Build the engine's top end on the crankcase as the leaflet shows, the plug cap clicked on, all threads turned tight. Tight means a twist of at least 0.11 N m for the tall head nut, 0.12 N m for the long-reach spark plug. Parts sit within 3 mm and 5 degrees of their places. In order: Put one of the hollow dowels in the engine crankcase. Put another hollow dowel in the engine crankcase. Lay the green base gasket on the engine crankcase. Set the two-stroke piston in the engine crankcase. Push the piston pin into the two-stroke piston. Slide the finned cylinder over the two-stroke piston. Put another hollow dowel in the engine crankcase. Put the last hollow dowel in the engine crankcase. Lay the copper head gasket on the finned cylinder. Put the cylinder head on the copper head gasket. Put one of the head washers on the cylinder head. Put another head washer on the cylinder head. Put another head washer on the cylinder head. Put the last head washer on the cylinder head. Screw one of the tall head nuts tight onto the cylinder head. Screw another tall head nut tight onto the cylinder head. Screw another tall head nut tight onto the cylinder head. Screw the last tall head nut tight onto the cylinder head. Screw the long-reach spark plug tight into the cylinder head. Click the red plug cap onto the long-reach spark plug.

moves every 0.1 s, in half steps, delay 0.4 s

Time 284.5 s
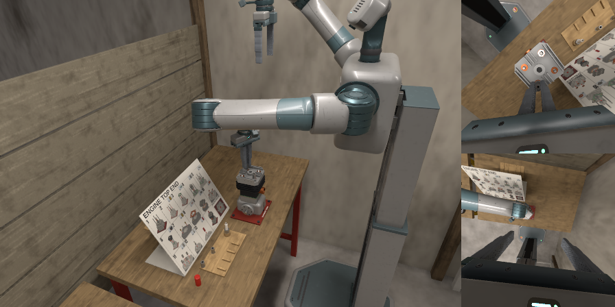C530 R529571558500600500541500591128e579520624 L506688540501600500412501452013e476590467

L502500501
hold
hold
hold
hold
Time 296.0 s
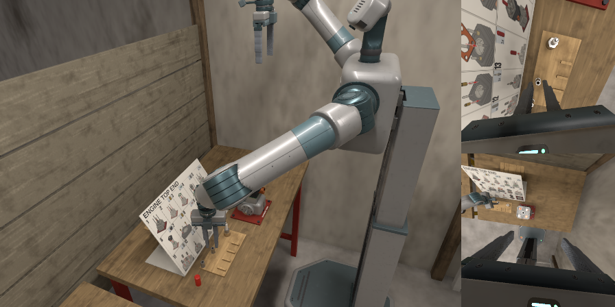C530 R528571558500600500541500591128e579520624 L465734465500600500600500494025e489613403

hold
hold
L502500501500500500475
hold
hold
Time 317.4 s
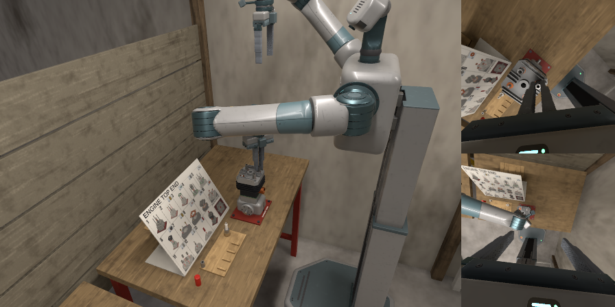C530 R528571558500600500541500591128e579520624 L519687534500600500595500532013e476596465

L501502498498654501500
L501500498499652502500
L501500498499652502500e504464516
L501500498499652502500
L501500498499654502500
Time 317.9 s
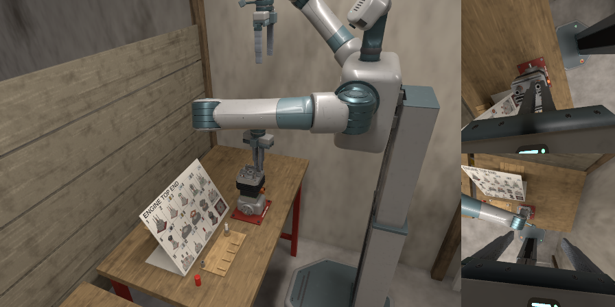C530 R529571558500600500541500591128e578520625 L519688534500600500577500436013e476591468

L502500499499654502500
L502500499499654502500e506470516
L502500499499654502500
L501500498499654502500
L501500498499654502500e507468519
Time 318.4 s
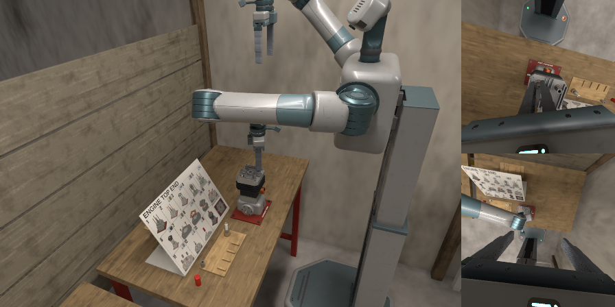C530 R529571558500600500541500591128e579520624 L519688534500600500487501401013e476584470

L501502498499654502500
L501502498499654502500
L501502498499646502500
L501500498499608502500e506478514
L501500498499564502510
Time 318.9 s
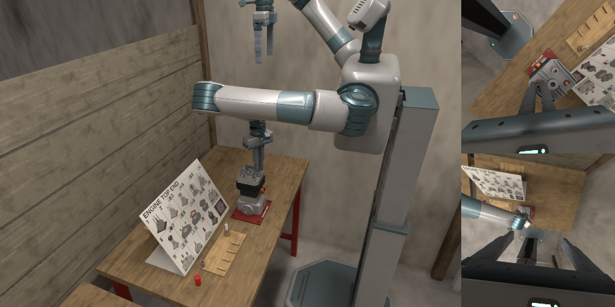C530 R529571558500600500541500591128e579520624 L519688534501600500409501459013e477579473

hold
hold
L502502499
hold
hold
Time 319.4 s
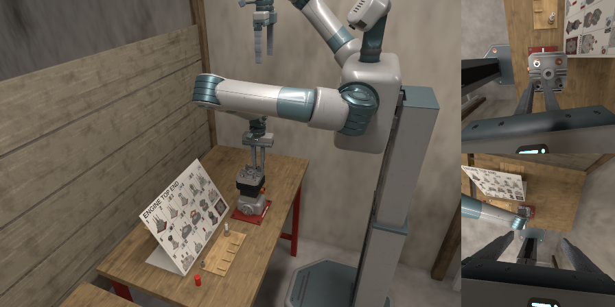C530 R529571558500600500541500591128e579520624 L519688534500600500406500533023e478575475

hold
L502500499500456500500
L502500499500410500500
L502500499500372500500e494524486
L502502501502356501500
L500502500502350501500e494524486
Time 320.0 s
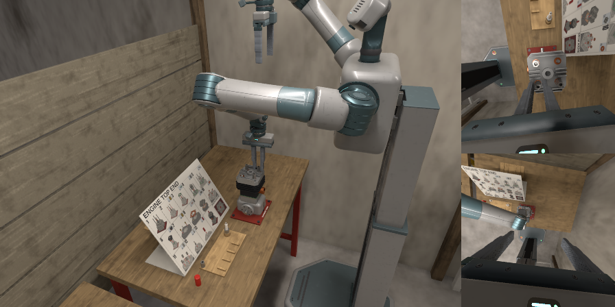C530 R528571558500600500541500591128e579520624 L519688534500600500406500535023e479574476

L502502499502346501500
L501500498500346500500
L502502499500346500500e495528488
L502502499500346500500
L502500501502346501500
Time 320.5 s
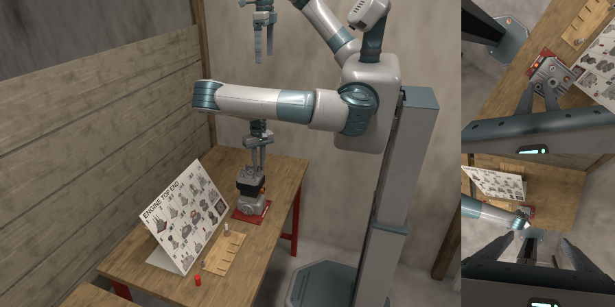C530 R528571558500600500541500591128e579520624 L519688534500600500411500455023e478578474

L502502499502346501500e496532484
L502500499502346501500
L502502499500346500500e497528489
L502500501502346501500
L500502500500346500500
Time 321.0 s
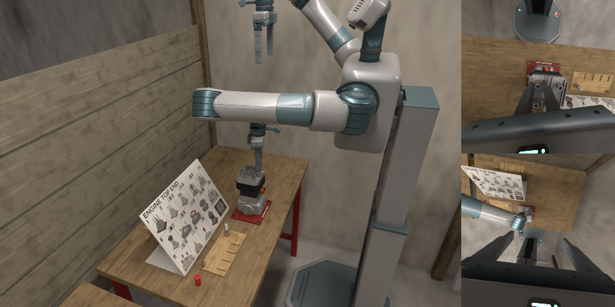C530 R528571558500600500541500591128e579520624 L519688534500600500492500400023e477584471

L502502501502346501500e497530487
L501502498502346501500
L502500499502346501500
L502500499500346500500e498532485
L502502499500346500500
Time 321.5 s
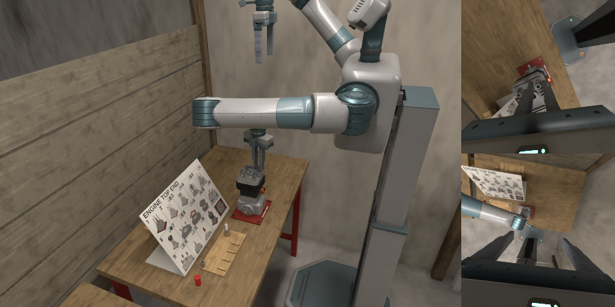C530 R529571558500600500541500591128e579520624 L519688535500600500581500441023e476590468

L501502498500346500500
L502502499502346501500e503534490
L502502499502346501500
L502500501502346501500
L502502499500346500500e503534490
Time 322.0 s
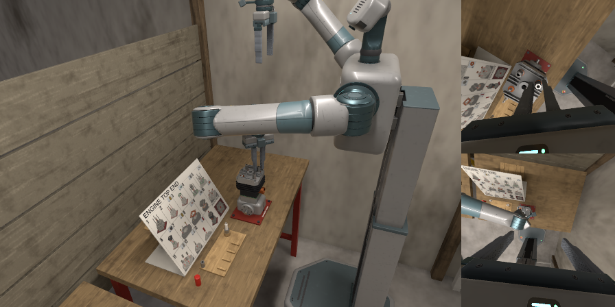C530 R529571558500600500541500591128e579520624 L519688534500600500592500538023e476596466

L502500499500354500500
L502502499500392500500
L502502499500436500500
hold
hold
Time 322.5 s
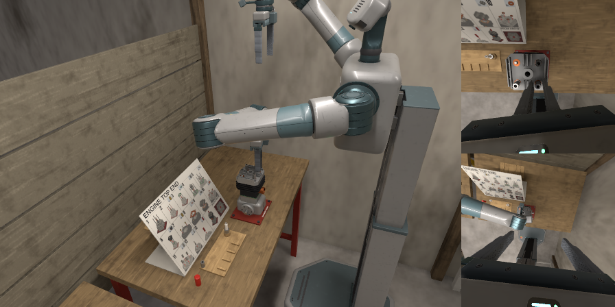C530 R529571558500600500541500591128e579520624 L519688534500600500516500599023e476603463

L502500501
L502500501500500500477
hold
hold
hold
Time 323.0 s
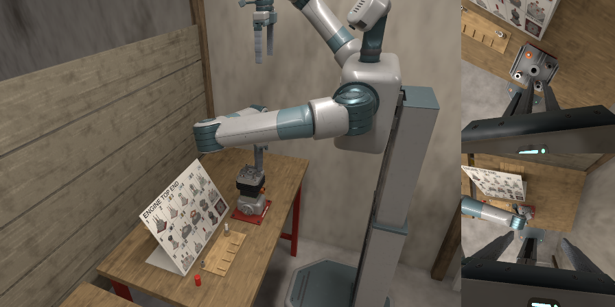C530 R529571558500600500541500591128e579520624 L519688534500600500479500598023e476606462

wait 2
L502500499500544500500
L502500499500590500500e498474508
L502500499500628500500
L502500499500644500500
L502500499500650500500e497460512
L502500499500654500500
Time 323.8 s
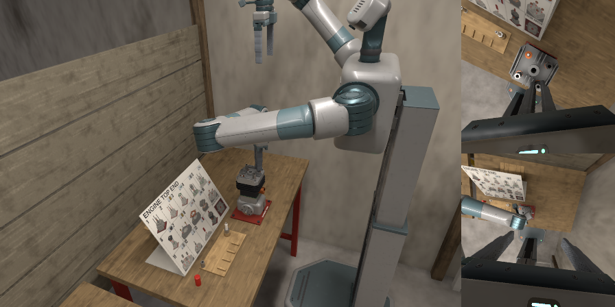C530 R528571558500600500541500591128e579520624 L519688534500600500482500598013e476606463

L502500499500654500500
L502500499499654502500e499464512
L502500499499654502500
L502500499500654500500
L502500499500654500500e501464513
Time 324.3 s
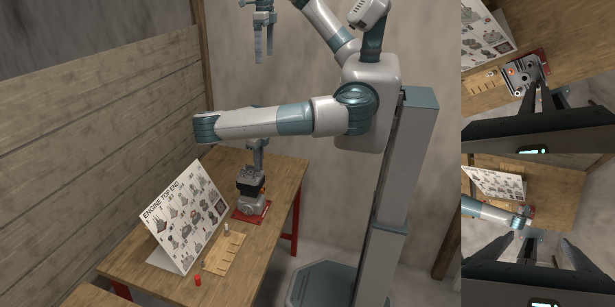C530 R528571558500600500541500591128e579520624 L519688534500600500566500575013e476599465

L502500499500654500500
L502500499500654500500
L501500498499654502500e503468513
L501500498499654502500
L501500498499654502500e504464516
